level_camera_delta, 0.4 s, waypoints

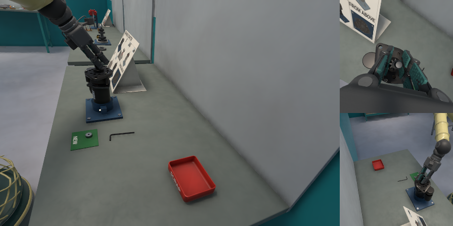R -265 235 728, 44 83 34, 63 -1 -78, 25. Base. Camera 464, 5 53 84, 100 -9 0

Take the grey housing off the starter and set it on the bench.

R503473500500500500475 B500500500
